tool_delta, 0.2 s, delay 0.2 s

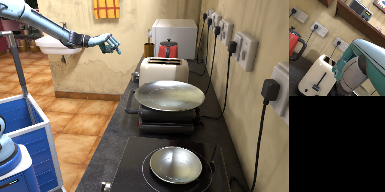R -142 331 1218, 71 70 -2, 70 -71 -2, 0, tips 25 53 95, 21 56 148, 7 52 88, -12 48 79, -26 46 71. Camera 1362, 0 44 90, 100 0 0

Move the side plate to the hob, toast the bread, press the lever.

R502503476500500500500t501500500i500501501m500500500r500500500l500500500
